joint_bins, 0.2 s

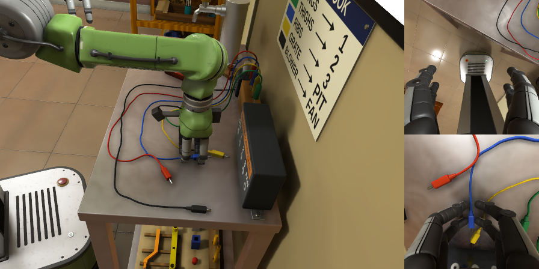R joints 22 5 21 63 146 107 50, 475 -354 16, 0 0 -100, 28 96 0, 8, tips 18 -11 146, 18 13 146, -18 12 147, -18 -14 147. L joints -29 -53 77 89 120 148 -121, 310 70 207, 0 0 -100, 0 -100 0, 126, tips 18 74 147, 18 -74 147, -18 -74 147, -18 74 147. Torso joints 809. Base. Camera 246 -793 539, 37 64 -68, 91 -41 11

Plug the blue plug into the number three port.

128 128 128 128 128 128 128 1 128 130 128 128 126 128 128 130 127 128 125 128 128 128 128 128 128 128 128 255 128 128 128 128 128 128 128 128 128 128 128 128 128 128 128 128
